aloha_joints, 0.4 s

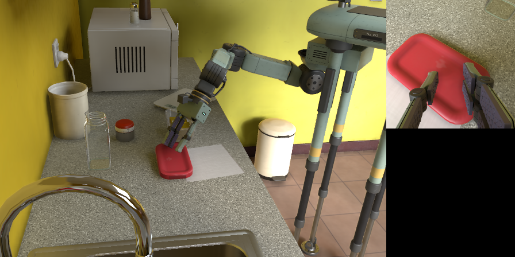R joints -41 105 -87 76 -101 64 39, 351 742 49, 8 64 -76, 99 -12 1, 35. Torso joints 583. Camera -315 1574 647, 52 -72 -46, -80 -60 4
[-0.711, 1.835, -1.521, 1.324, -1.756, 1.111, 0.683, 0.29, 0.583]

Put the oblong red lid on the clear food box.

[-0.740, 1.869, -1.560, 1.374, -1.817, 1.173, 0.918, 0.29, 0.583]
